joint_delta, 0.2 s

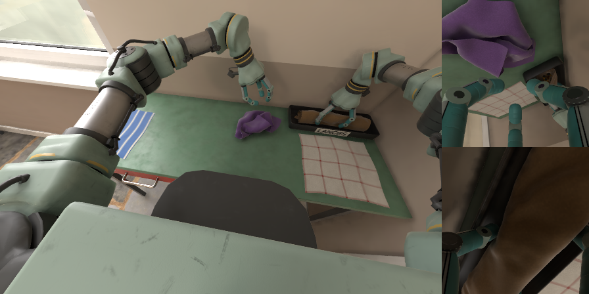R joints 95 33 -116 44 -98 92 -17, 642 -382 766, 0 0 -100, -100 3 0, 77, tips 0 -31 147, 47 27 147, -47 27 147. L joints 90 14 -82 70 -99 84 30, 586 -61 879, 0 -52 -85, 100 0 0, 33, tips 0 25 146, 21 -12 147, -21 -12 147. Torso joints 220. Base. Head 10 56. Camera 97 11 1243, 55 10 -83, 17 -99 0

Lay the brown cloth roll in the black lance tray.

R499500500502500499502503t500500500i502501500m498501500 L500500500500500500500501t500501500i501500500m499499500 B500500500
